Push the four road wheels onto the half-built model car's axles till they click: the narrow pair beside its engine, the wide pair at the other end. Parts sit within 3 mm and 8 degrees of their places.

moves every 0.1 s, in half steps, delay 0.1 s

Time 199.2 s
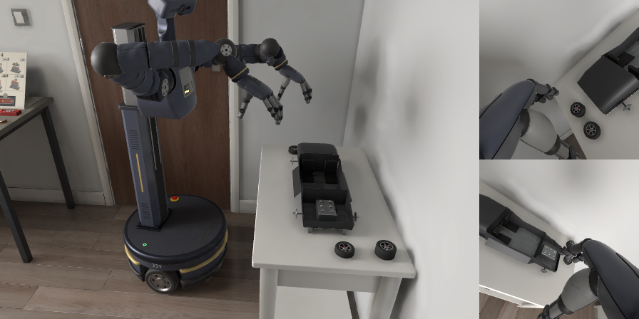C528 R515606514500600500598500478096t515488623i521606624m504606625r487607622l472604602e412559500 L554624604500600500403500522096t515512623i521394624m504394625r487393622l472396602e528598688

hold
B500500497
B500500490
B500500479
B500500468
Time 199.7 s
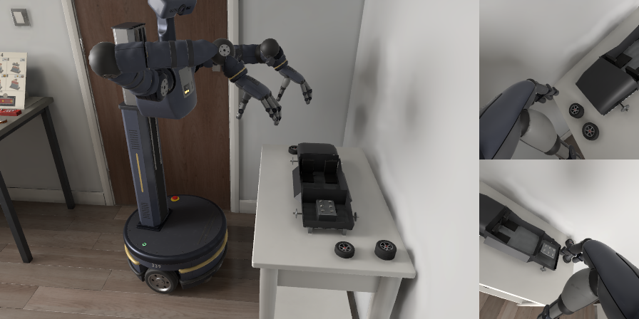C528 R512606512500600500597500476096t515488623i521606624m504606625r487607622l472604602e411559500 L553624602500600500403500524096t515512623i521394624m504394625r487393622l472396602e529598687

R496500498 L498500497 B500500459
B500500450
B500500442
R499500498 L499498498 B500500436
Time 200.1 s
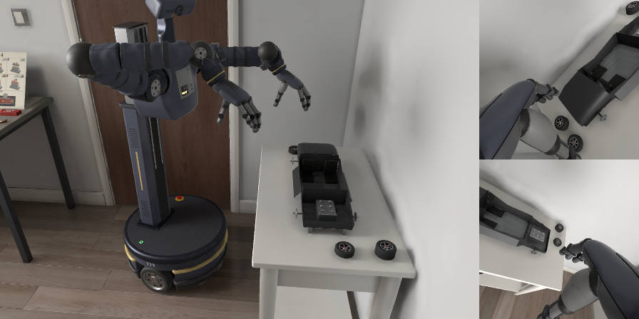C528 R495606500500600500593500463096t515488623i521606624m504606625r487607622l472604602e395559502 L548624583500600500407500537096t515512623i521394624m504394625r487393622l472396602e535598673

B500500431
B500500426
R498498501 B500500422
B500500420
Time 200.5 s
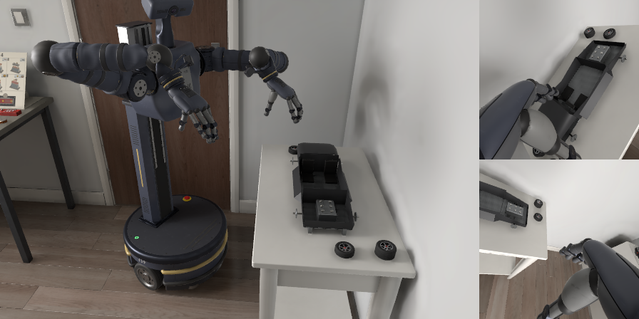C528 R465606486500600500583500444096t515488623i521606624m504606625r487607622l472604602e369559509 L535624556500600500417500556096t515512623i521394624m504394625r487393622l472396602e541598647

R498500501 B500500420
B500500421
B500500423
B500500427
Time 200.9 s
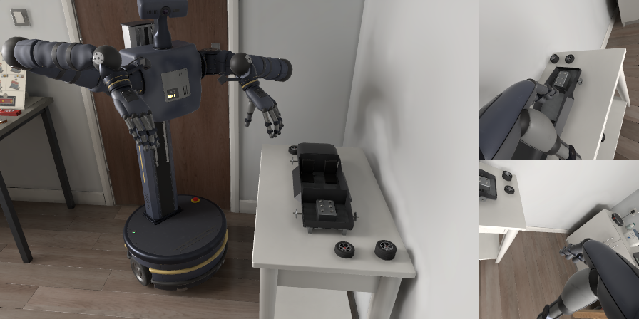C528 R429606478500600500567500426096t515488623i521606624m504606625r487607622l472604602e341560524 L513624530500600500433500574096t515512623i521394624m504394625r487393622l472396602e541598617

B500500432
R501498502 B500500439
B500500446
B500500454
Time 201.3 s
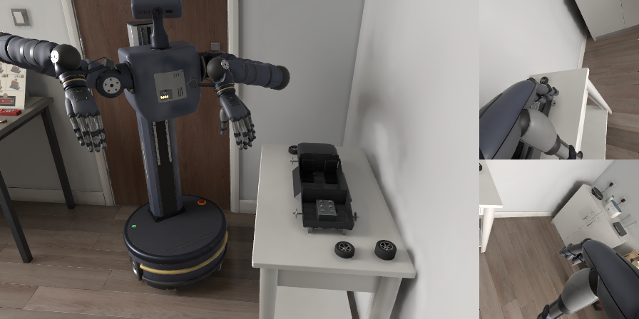C528 R398606479500600500551500414096t515488623i521606624m504606625r487607622l472604602e320560542 L491624512500600500449500586096t515512623i521394624m504394625r487393622l472396602e535598591

R503500501 B500500463
L503500501 B500500473
R504500500 B500500484
L504500502 B501500493
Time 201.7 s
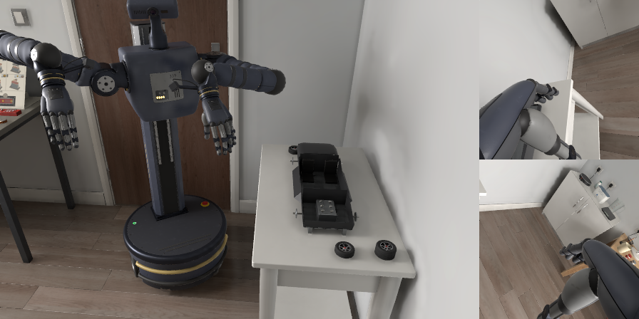C528 R383606481500600500542500409096t515488623i521606624m504606625r487607622l472604602e310560554 L479624505500600500458500591096t515512623i521394624m504394625r487393622l472396602e530598577

B505500499
B515500501
B526500501
B536500501
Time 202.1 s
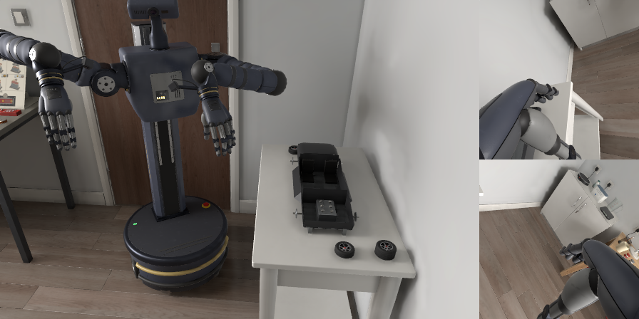C528 R384605478500600500541500409096t515488623i521606624m504606625r487607622l472604602e311559552 L480624502500600499459501591096t515512623i521394624m504394625r487393622l472396602e531598574

B545500501
B553500501
B559500501
B563500501
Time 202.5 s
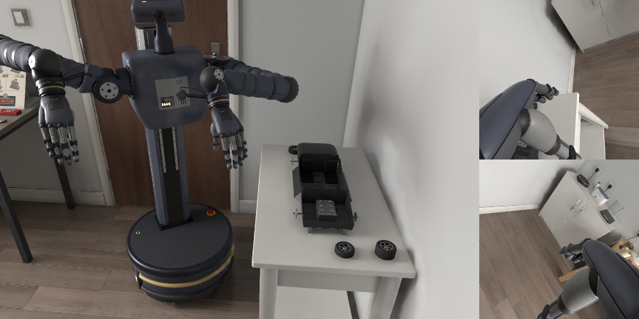C528 R393606459500600500542500409096t515488623i521606624m504606625r487607622l472604602e319559535 L489624483500600500459500591096t515512623i521394624m504394625r487393622l472396602e539598557

B566500500
R502500499 B567500500
B566500501
B563500501
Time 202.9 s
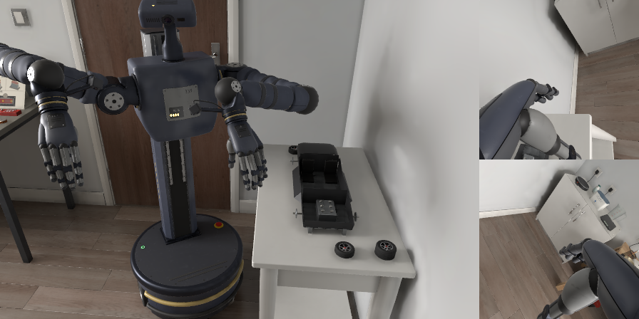C528 R406606432500600500542500409096t515488623i521606624m504606625r487607622l472604602e331559509 L501624456500600500458500591096t515512623i521394624m504394625r487393622l472396602e551598531

B558500500
B552500500
B544500501
B535500501
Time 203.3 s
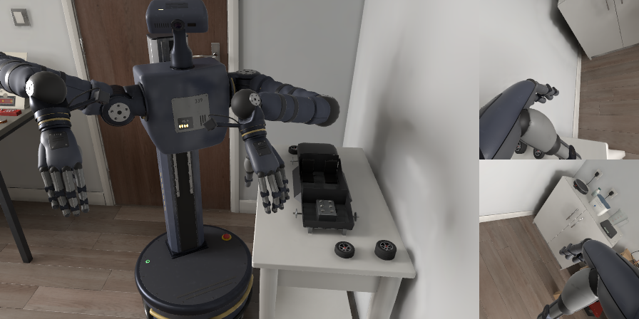C528 R416606410500600500542500409096t515488623i521606624m504606625r487607622l472604602e342559485 L512624434500600500458500591096t515512623i521394624m504394625r487393622l472396602e561598508

B525500500
B514500500
B505500501
B500500507
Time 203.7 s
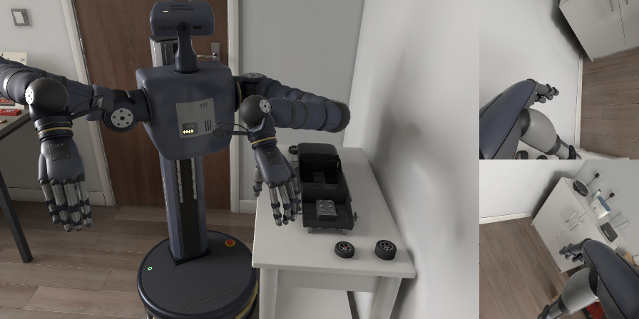C528 R420606401500600500542500409096t515488623i521606624m504606625r487607622l472604602e347559475 L516625426500600500458500591096t515512623i521394624m504394625r487393622l472396602e566598498

B499500516
B500500527
L504502500 B500500537
R504500500 B500500545
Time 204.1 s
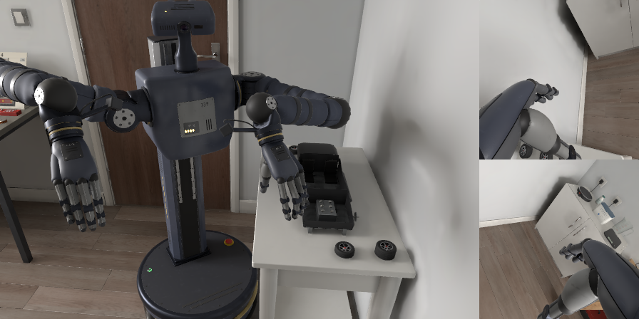C528 R429606400500600500547500412096t515488623i521606624m504606625r487607622l472604602e350559470 L522624430500600500453500588096t515512623i521394624m504394625r487393622l472396602e569598503

L504500502 B500500553
R501498502 B500500560
R503500501 B500500566
L501500502 B500500571
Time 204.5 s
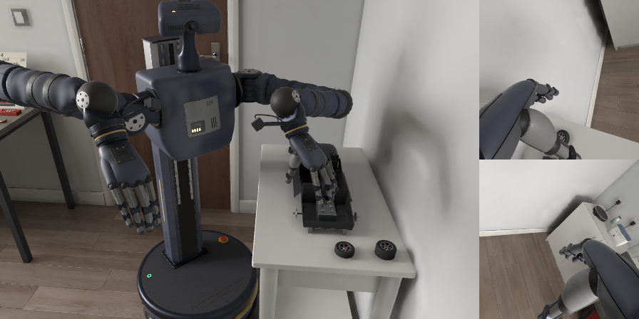C528 R455606398500600500561500421096t515488623i521606624m504606625r487607622l472604602e364559455 L542624444500600500439500579096t515512623i521394624m504394625r487393622l472396602e575598522

B500500576
B500500579
R501498502 B500500580
B500500580
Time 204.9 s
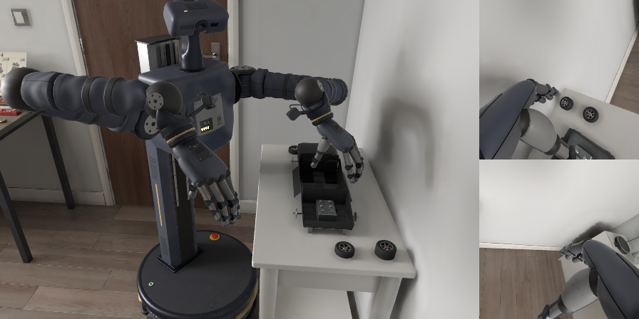C528 R490606403500600500578500437096t515488623i521606624m504606625r487607622l472604602e389559437 L565624467500600500422500563096t515512623i521394624m504394625r487393622l472396602e579598550

R500500500 B500500579
B500500578
B500500575
B500500570
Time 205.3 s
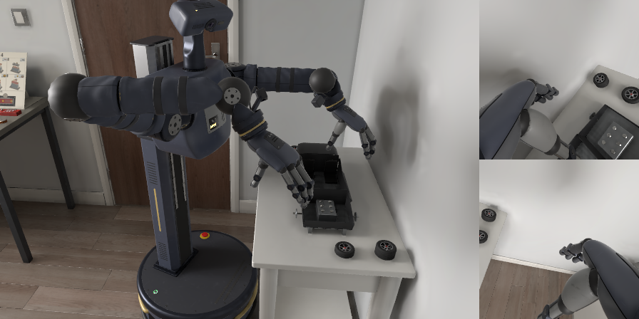C528 R524606416500600500591500458096t515488623i521606624m504606625r487607622l472604602e418559426 L581624497500600500410500543096t515512623i521394624m504394625r487393622l472396602e575598580

B500500564
B500500558
B500500550
R497500499 B500500542
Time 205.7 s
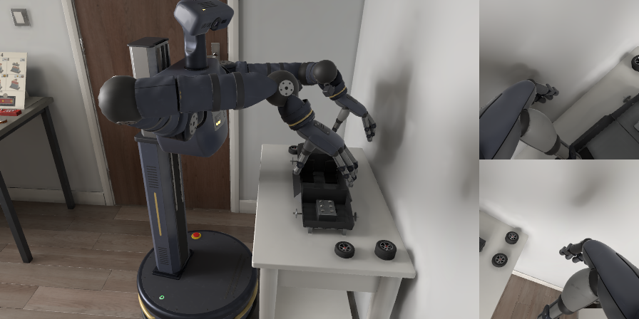C528 R549606432500600500597500475096t515488623i521606624m504606625r487607622l472604602e443559421 L589624522500600500403500525096t515512623i521394624m504394625r487393622l472396602e567598604

L499500498 B500500533
B500500524
R498498497 B500500514
L500500496
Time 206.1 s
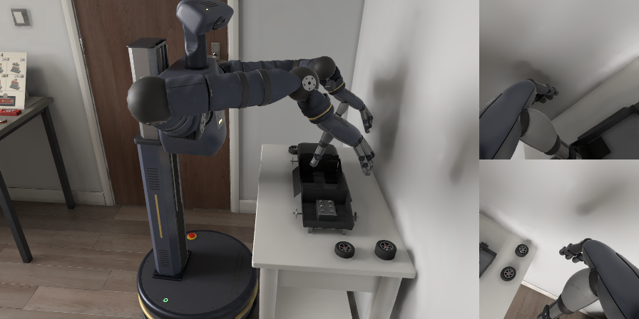C528 R559606441500600500599500484096t515488623i521606624m504606625r487607622l472604602e457559421 L591624534500600500401500516096t515512623i521394624m504394625r487393622l472396602e561598616

hold
L499498498
hold
hold
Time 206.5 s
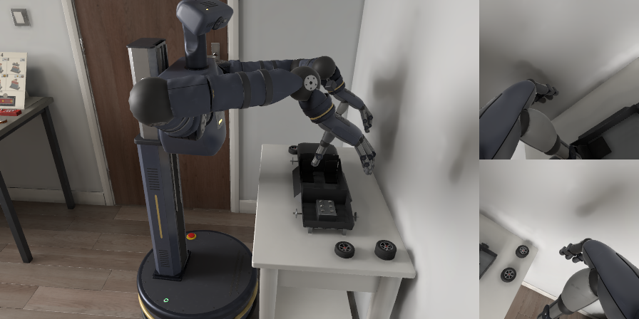C528 R559606441500600500599500485096t515488623i521606624m504606625r487607622l472604602e458559421 L591624534500600500401500515096t515512623i521394624m504394625r487393622l472396602e560598616

hold
Lm500503500
Li498500500m500520498r500513502l500503502
Li496500500m500547483r500540494l502524507
Li495500500m502554459r502560468l506556494
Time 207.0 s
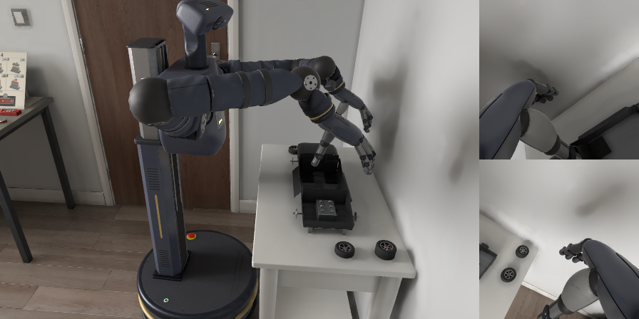C528 R559606441500600500599500485096t515488623i521606624m504606625r487607622l472604602e458559421 L591624534500600500401500515096t515512623i521394624m504401625r488397622l472396603e560598616

Lm503537455r503549450l507559464
Li498500500m502513470r503522455l504535454
Lr501504477l501506469
Lm500500496l500499487
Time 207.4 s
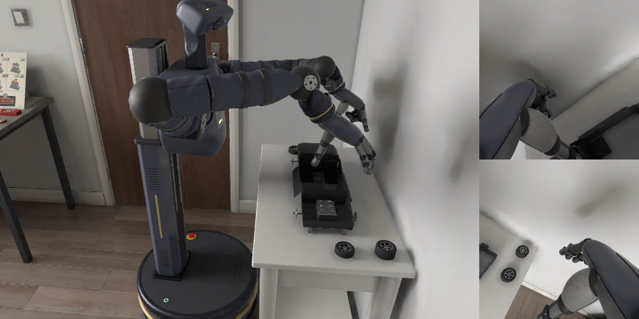C528 R559606441500600500599500485096t515488623i521606624m504606625r487607622l472604602e458559421 L591624534500600500401500515071t515512623i516396624m506456578r490461575l479462573e560598616

Lr500500498l500499496
Rm500497500 Lr500499499l501500497
Ri498500500m500480498r500487501l500497502
Ri496500500m500453483r500460494l502476507
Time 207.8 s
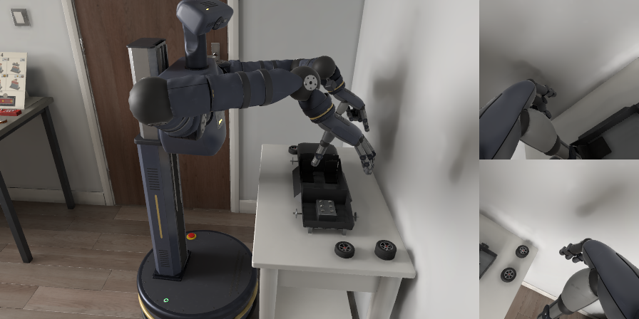C528 R559606441500600500599500485096t515488623i521606624m504606625r487607622l472604602e458559421 L591624534500600500401500515072t515512623i515394624m506456574r490460567l479461560e560598616

Ri495500500m502445459r502440468l506444494
Rm503463455r503452451l507441464
Ri498500500m502487469r502479456l504465454
Rr501496477l501494469
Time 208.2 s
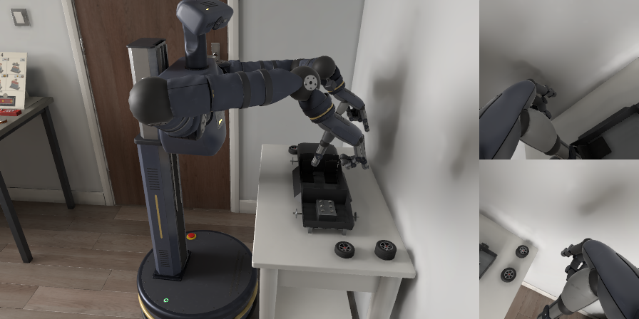C528 R559606441500600500599500485072t515488623i516604624m506546587r489544590l478546594e458559421 L591624534500600500401500515072t515512623i515394624m506456574r490460566l479461559e560598616

Rl500501487
Rt500501500i500498500r500500497 Lt500498500i500501500
R500504500501496497500t500510501i500490501 L498504504498504501500t500490502i500509502
R497510499501490495500t500514501i500487501 L494508506498512504500t500487501i500512501
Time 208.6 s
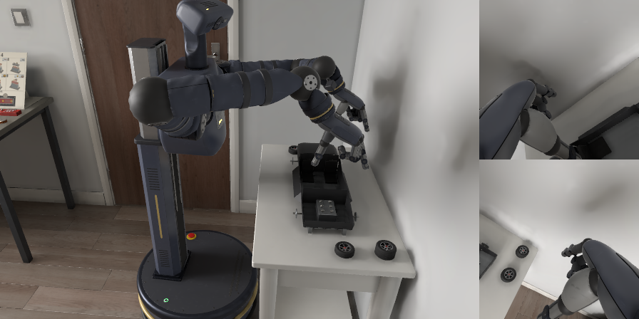C528 R559606441500600500599500485071t515488623i515604624m506544574r490540567l478539561e458559421 L591624534500600500401500515071t515512623i515395624m506456574r490460566l479461559e560598616

R496520500503480489500t500514501i500492501 L491516512498522508500t500488501i500512501
R496528500501472483500t500506500i500493500 L487524517497532511500t500494501i500507501m500500499r500500499
R496532500502468480500t500502500i500496500 L486528520496534512500t500498500i500504500m500501500
R494530501503468482500t500508500i500490500m500500499r500500499l500501498 L486526520494534513500t500496500i500504500
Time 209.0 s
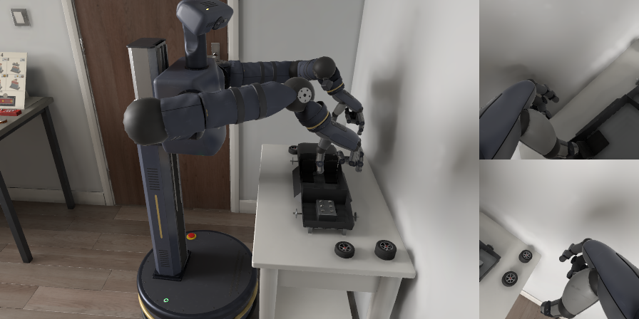C528 R559610441508600502600492499049t515503624i515591625m506544574r490540566l479539560e454570416 L589628537495600499405495531050t515498625i515409626m506456574r490460566l479461559e559602622

R494530501503468482500t500502500i500499500m499500500r500500499l500501500 L486526520494534513500t500503499i500498499m500500501
R500536500505468481500m500500501r500500501e519680489 L483530522494538513500t500500499i499500500
R509548499508468483500m500500501r500500501e522668505 L481536526493546516500t500493500i500509500m500500499r500500499l500500499
R521560496514476489500 L479536531492550514500t500497500i500502500m499500500r500500501l500500501
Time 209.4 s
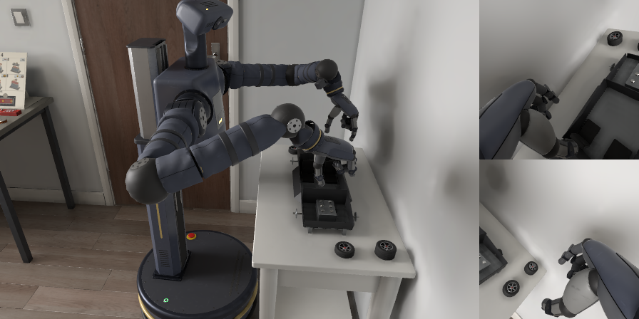C528 R558616442522597508595477522044t515507624i515587625m506544574r490540566l478539560e454603411 L585634541485599498417488555049t515498624i515410625m506457574r490460566l479461559e556608631

R540564497521488496500 L479532539490550511500t500493500i501505500m500500499r499500500l499500500
R560568494530502507500e545542508 L478524548483550503500t500502500i500496500m500500501r500500501l500500501
R578574490536516518500e576560517 L479516555478548495500
R591580492541524524500 L480510559474546488500
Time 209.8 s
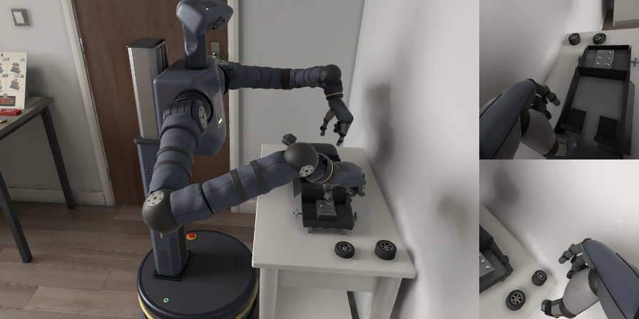C528 R567630441523594526592470527045t515506624i515588625m506544575r490540566l478540560e461620413 L580640549477597497445489583040t515491624i515416626m506457574r490460566l478461559e550616642

R595584491542526526500 L479504566471544483500
R591584492540526527500 L480502571472540477500
R582584492536526525500 L483504571475536471500
R570582492530522522500 L488510573479532466500
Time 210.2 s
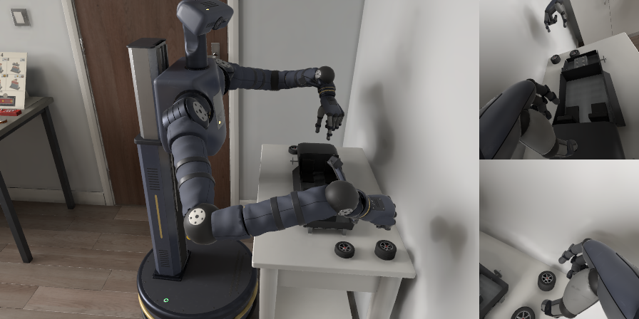C528 R586648441512585551599484503045t515506624i515588625m506544575r490540566l478540560e481634420 L576642563487598483475513596045t515494625i515413626m506457575r490460566l479461560e537621658

R556580492524518516500 L494514574482526459500e421494567
R541570494516514511500 L496516575484522454500
R523554495510510508500 L498520574486520450500
R511536495 L500524570492520449500
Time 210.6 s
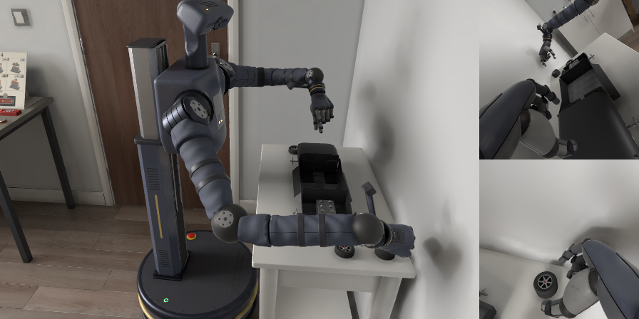C528 R599664440508576565599498489045t515506624i515588625m506544575r490540566l478540560e494640429 L576644578512595470501530595045t515494625i515412626m506457575r490460566l479461560e520621672

L505526565498518447500
R501504497500502500500 L508530559503516447500
L512536554509514445500
L514540550513512448500
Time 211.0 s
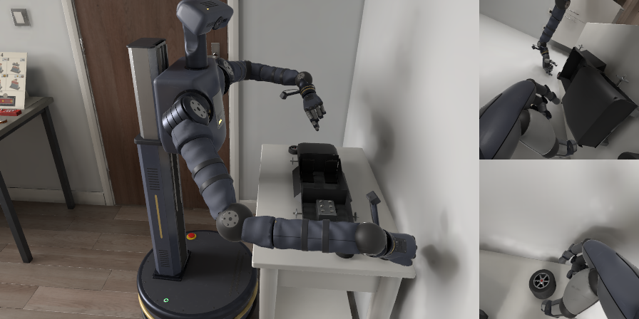C528 R601669440508574566599500487045t515506624i515588625m506544575r490540566l478540560e496641431 L578649592543583463526528593045t515494625i515412626m506457575r490460566l479461560e505615681

L514546546513512452500
L511550538512510458500
L510552531510508466500
L506546522507506477500
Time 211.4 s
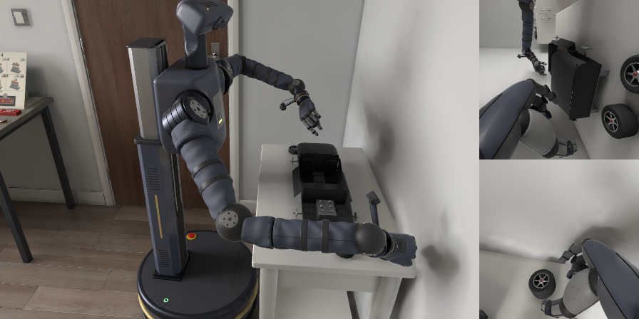C528 R601669440509574566599500487045t515506624i515588625m506544575r490540566l478540560e496641431 L581659602567566465540508591045t515494625i515412626m506457575r490460566l479461560e498609684

L503538512503504486500
L501526506
hold
hold
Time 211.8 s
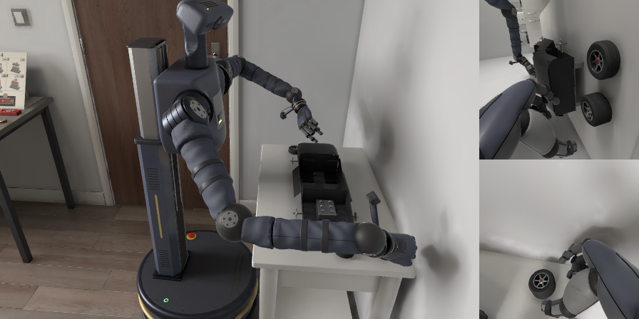C528 R601669440509574566599500487045t515506624i515588625m506544575r490540566l478540560e496641431 L583667606573559465543500590045t515494625i515412626m506457575r490460566l479461560e497611684

hold
R504514514 L496518500
R509530527 L494540501e502510499
R512544535502500499500 L492554502e502520496
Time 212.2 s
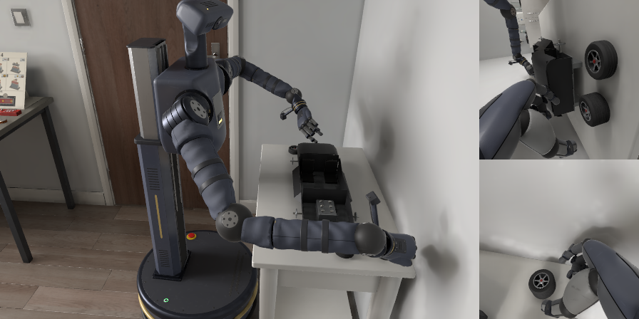C528 R601670441509574566599500487045t515506624i515588625m506544575r490540566l478540560e496642431 L582668606573559465543500590045t515494625i515412626m506457575r490460566l479461560e497612683

R513546537t500504500i500495500 L492554502t500497500i500503500e497530495
R509536530t500505500i500494500 L490546503t500496500i500504500e492532495
R505522520t500505500i500494500 L492530502i500504500e492526495
R501510509t500504500i500495500 L497514502t500496500i500504500
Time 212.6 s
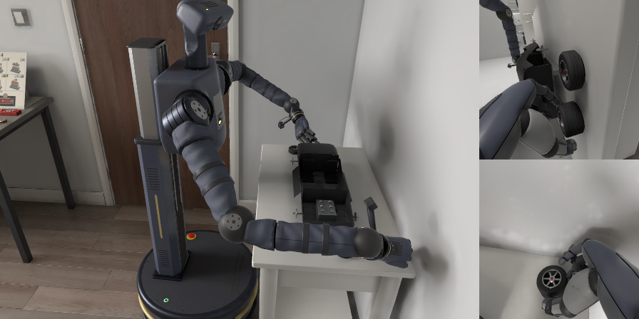C528 R603679448509574567599500487040t515508624i515584625m506544575r490540566l478540560e497646435 L581679606573559465543500590041t515492625i515415626m506457575r490460566l479461560e497618682

Rt500504500i500495500 Li500504500
Ri500495500 Lt500497500i500505500
Rt500499500i500499500 Lt500497500i500505500
Rt500507500i500492500m500500498r500500499l501500499 Lt500496500i500500499
Rt500516498i501484498m500500497r500500497l501500497 Li500504500m500500499r500500499l500500499
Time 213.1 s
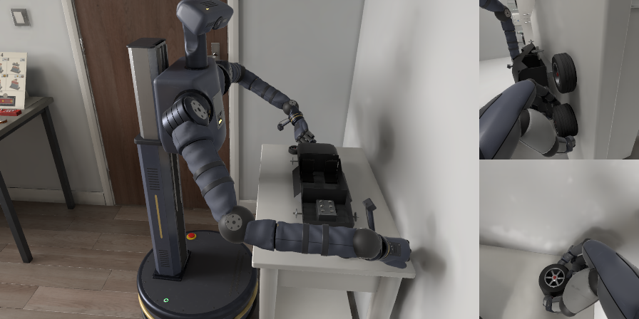C528 R604680449509574567599500487035t515512624i515580625m506544575r490540566l478540560e497647436 L580681606573559465543500590035t515488625i515420626m506457575r490460566l479461560e496619682

Rt501522496i502478496m500500497 Lt500488499i501513499m500500497r500500497l500500498
R500498500m500500497r500500497l501500497 Lt501480497i502522496l501500497
R500488500499498498500t501523496i502477495m500500497r500500497 L502494499500494507500t501479497i502522496m500500497r500500497
R500474500m500500497r500500497l500500498 L502486499497488518500t501477496i502523495m500500497r500500497l501500497
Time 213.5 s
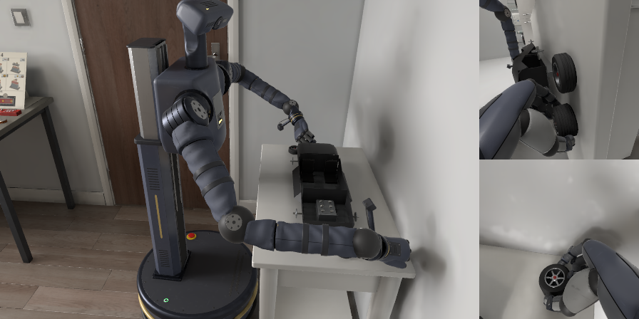C528 R604680449509574567599500487032t515514624i515578625m506544571r490540563l479540557e497647436 L580681606573559465543500590033t515487625i515422626m506457572r491460564l479461558e496619682

R500456500495496496500m500500497r500500497l500500498 L503478498495482531500m500500497
R500438500494494494500 L503476498494478541500m500500497r500500497l500500498
R500422500493494492500t502523496m500500497r500501497l500501498 L506476499492474545500m500500497r499500497l500500498
R498414501493492492500 L508480498491472547500
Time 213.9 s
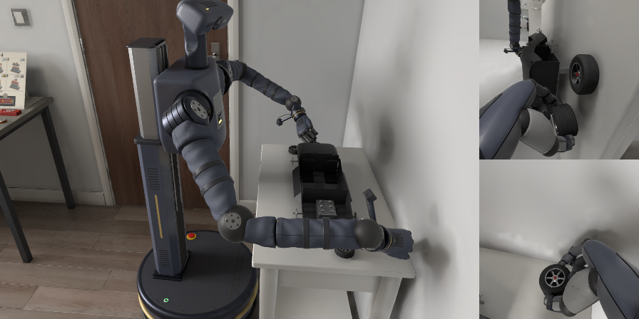C528 R604671449509576565599497490032t515514624i514578625m506544567r490540560l479540554e497644433 L581678606563573472530511595032t515487625i515422625m506457569r491460561l479461555e499616682

R491418512489490490500m500500497r500501498l500501498 L511484498491472547500m500500497r500499497l500499498
R484430531487488487500 L511488498491472547500
R470452555483484484500e471494480 L512488500493472546500m500500497
R460470576480482479500m500501499r500501499l500501499 L511488498493472546500m500499498r499499499l500499499
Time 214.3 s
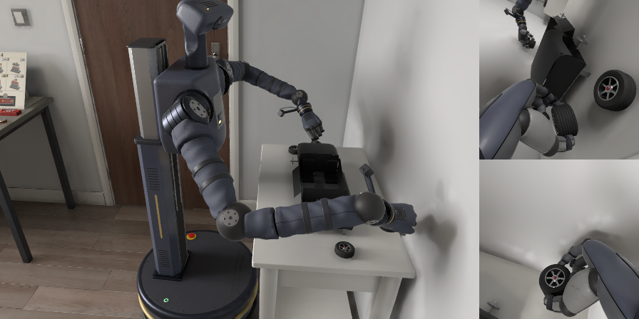C528 R602654452511580559599488497032t515514624i514578625m506544564r490541557l478541552e496640430 L582675606539589477504523597032t515487625i515422625m506456565r490459557l479460552e503617681

R449486597477478477500 L512490500492472549500
R440498609475476475500 L512494500491472547500
R437502616474476473500r499501499 L512500500493472546500r500498499l500499499
R437500616474474473500 L510504501493474546500
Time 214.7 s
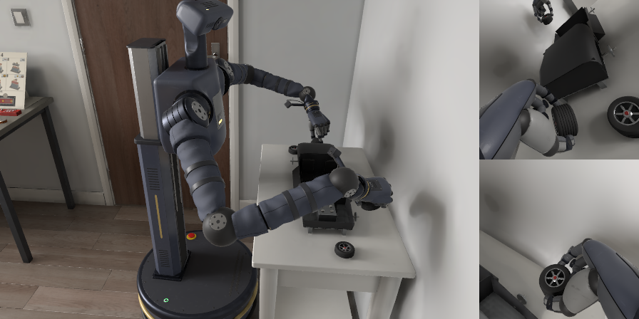C528 R592651472517587546595473516033t515514624i514578625m506545563r490542556l478542551e487641427 L584674606510597477475525594033t515487625i515422625m506456563r490459557l478459551e508620678

R438500617474474473500 L510506501491474547500
R438500617474476473500 L512508500491472547500
R438500617474476473500 L513508502493472546500
R437500616473474474500 L511508503495474545500
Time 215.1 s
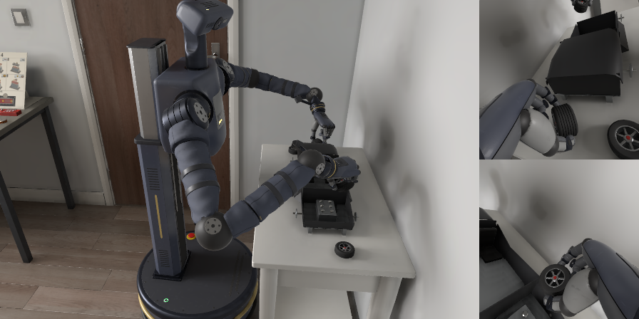C528 R578651497528590532583460540033t515514624i514578625m506545563r490542556l478542551e484646428 L585675606480593470449516585033t515487625i515422625m506456563r490457556l478458551e513624675

R437500616473474474500 L508510502494476541500
R437498616474474473500 L505512501495482531500
R436500614474474473500 L503512501497490518500
R436504614473476474500 L500510500t500483497i502517497
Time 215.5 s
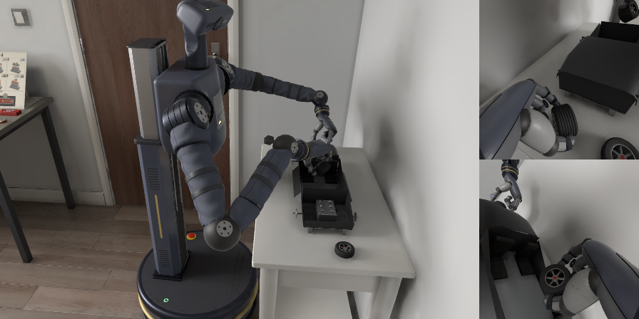C528 R565651521541589520564456562033t515514624i514578625m506545563r490542556l478542551e489653437 L586677606459583461433502574033t515487625i515422625m506456563r490457556l478458551e518627671

R438508613472476473500 L500506500501498502500t500494500i501506500
R438514613473474472500 Lt500501500i500499500
R438520613473474472500 L498502501500500500500t500502500i500498500
R438524610472474473500 L497502499501500497500t500503500i500497500
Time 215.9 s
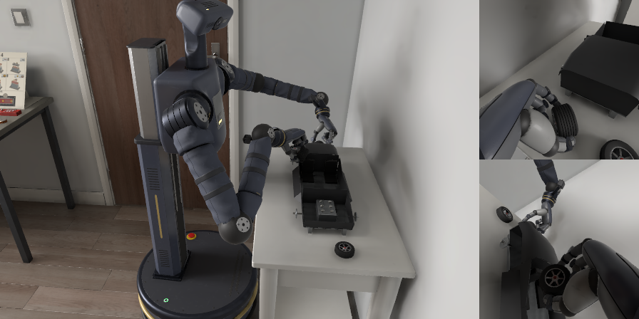C528 R552653546556582512542460581033t515514624i514578625m506545563r490542556l478542551e497663453 L586678606457581460431499572035t515488625i515421626m506456563r490457556l478458551e518628671

R446528603473476474500 L499500498510500489500t500504500i500496500e494486509
R455530591475478475500t500523496r500501500 L499498498521500478500i500496500m500501505r500502504l500502504
R470528570480480479500 L496494498530500468500t500501500m500500506r500501504l500501503
R482526548486484485500 L494496494535500462500t500499500m500500506r500502506l501502505
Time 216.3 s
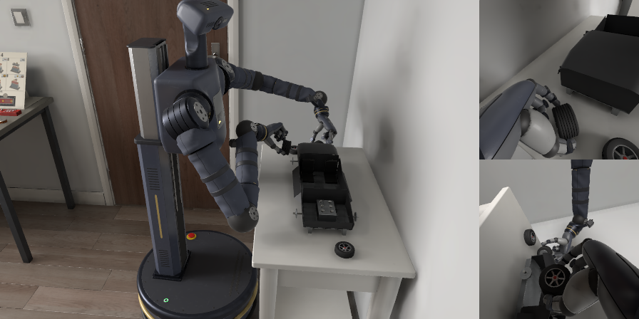C528 R541659568570571507519472594033t515514624i514578625m506545563r490542556l478542551e502668472 L586678606464587466431500572041t515492625i515417625m506456564r490458557l478459552e517625673

R497520525490490492500 L496496493533500466500m500500506r500500504l501500503
R505514509495494496500 L497498495526500473500r500500504l500500503
R505506501499498498500 L499498498514500484500m500500503r500500502l500500502
R503502501 L497500499506500494500m500500502r500500502
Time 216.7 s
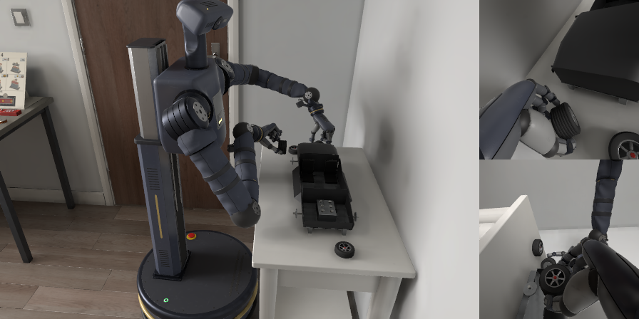C528 R539663575575566507509479597033t515514624i514578625m506545563r490543556l478542551e503668476 L586678606488599488431500572040t515491625i515416625m506456572r490459563l478460557e513620676

Lm500500502l500500501
Lm500500502r500501501l500500501
R501502497 Lt500497500i500504500r500501501l501501502
R502516499 Lt500496500i500505500m500500501
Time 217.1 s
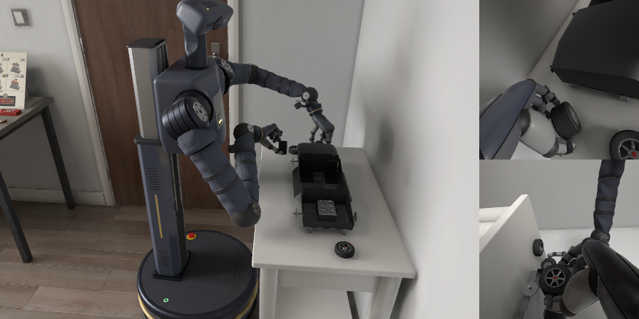C528 R540663576575565507509479597033t515514624i514578625m506545563r490543556l478542551e503668476 L586678606490599491431500572040t515491625i515416625m506457574r490459565l478460558e513619677

R503532501 Li500505500
R504546502499502498500 Lt499501500i500505500
R507554503 Lt500501500i500505500
R508552502 Lt500496500
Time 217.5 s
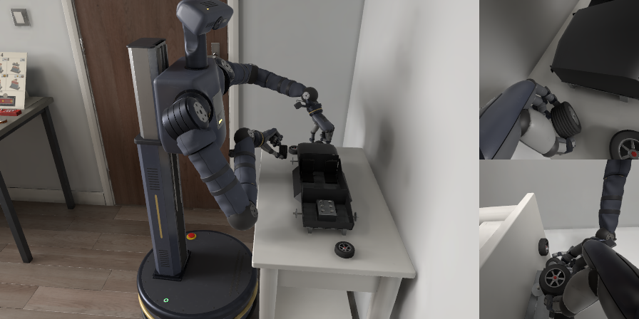C528 R540669576576565507510479597033t514514624i514578625m506545563r490543556l478542551e500670474 L586678606490599491431500572036t515489625i515421626m506457574r490460566l479461560e513619677

R507542500 Lt501487499i502512498m500500498r500500498l500500498
R509522499 Lt501479497i502519496m500500497r500500497
R513506499 L500500500t501478497i502521496m500500497r500500497l501500497
R515500498 L500488500500504500500t501476496i502522495m500500497r500500497
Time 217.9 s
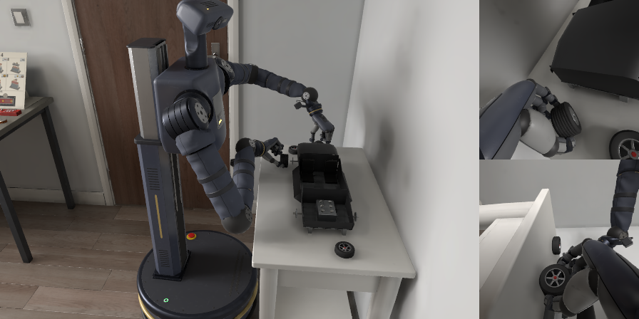C528 R542678576576565506510479597033t515514624i514578625m506545563r490543556l478542551e497671472 L586678606490599491431500572033t515488624i515423625m506457572r490460564l479461558e513619677

R512500497 L503478498500506500500m500500497r500500497l501499497
R509498499 L516468495500512500500m500500497r500500497
R508498498499502498500 L532464487500520500500m500500497r500500497l500500498
R504500500 L558472479500528500500t501477496m500500497r500499497l500500498
